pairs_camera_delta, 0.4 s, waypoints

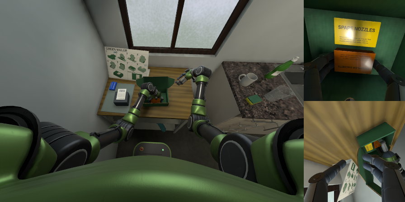R 227 -177 877, -62 29 73, -33 75 -58, 39, tips 0 -28 146, 12 28 146, -12 28 146. L 35 2 952, 0 46 89, 100 -2 1, 82, tips 0 49 145, 12 -50 146, -12 -50 146. Base. Camera 864, 0 -47 -89

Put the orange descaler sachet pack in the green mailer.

R: position x=+0 y=+0 z=+0 grip=+1 thumb thumb_x=+0 thumb_y=+0 thumb_z=+0 index index_x=+0 index_y=+0 index_z=+0 middle middle_x=+0 middle_y=+0 middle_z=+0 | L: position x=+0 y=-2 z=-4 grip=+6 thumb thumb_x=+0 thumb_y=+4 thumb_z=+0 index index_x=+0 index_y=-4 index_z=+0 middle middle_x=+0 middle_y=-4 middle_z=+0 | base forward=+0 left=+0 turn_left=+0.0
